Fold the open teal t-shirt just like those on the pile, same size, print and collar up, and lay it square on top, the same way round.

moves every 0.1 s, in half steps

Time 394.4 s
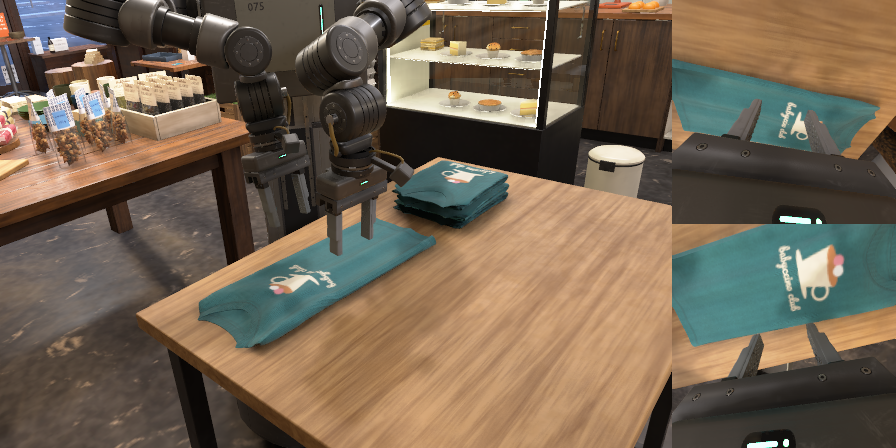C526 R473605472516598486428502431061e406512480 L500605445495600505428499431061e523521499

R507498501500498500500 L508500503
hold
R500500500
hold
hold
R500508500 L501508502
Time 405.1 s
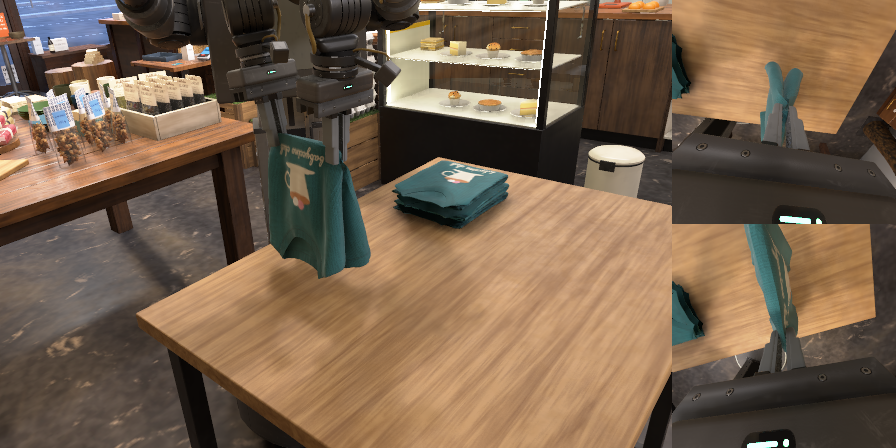C526 R470569472514598484427499432008e402487487 L494569447494600504428499431007e520494505

R481490517495512504500e500468515 L472490510495510504500
R478490520495514504500e500470515 L468490512495512504500
R476488521496516506500e502472514 L465488510496514506500
R474488522496516506500e504476514 L461488510496514506500
R473488524496518506500e506468519 L457488512496516506500
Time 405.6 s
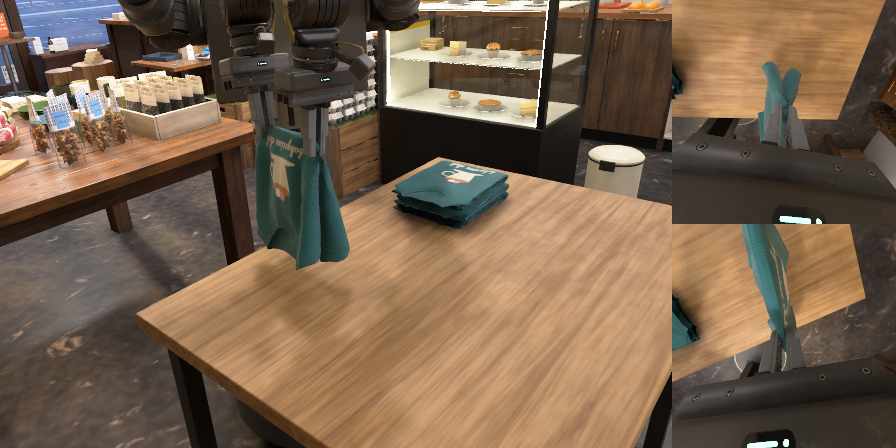C526 R465567477507598479419493442008e402480490 L486567450490600502420493440007e521491506

R472488525494518507500e508458525 L455488513494516507500
R471486528495520509500e513460525 L452486514495518509500
R471486528495520509500e511466521 L452484514496518510500
R470486526495520509500e514462527 L450486515495518509500
R467486525495522509500e516456532 L448486516495518509500
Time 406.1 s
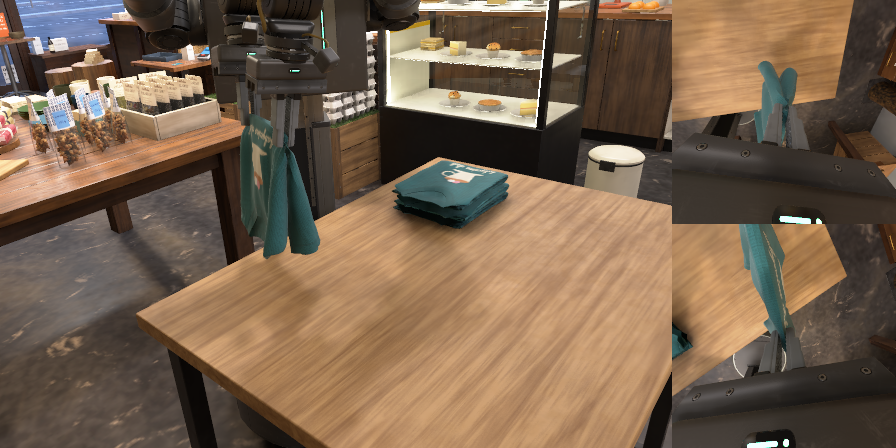C526 R457563484496597474411485457008e405471497 L473563453484599499413485453007e521488507

R468486527496522510500e517460530 L444486517496518510500
R469484529498522510500e515468526 L445484519496520510500
R469484529498522510500e515466530 L447484518496520510500
R468484527496522510500e518462536 L446484516496520510500
R467486525496524510500e519466533 L444486517496518510500
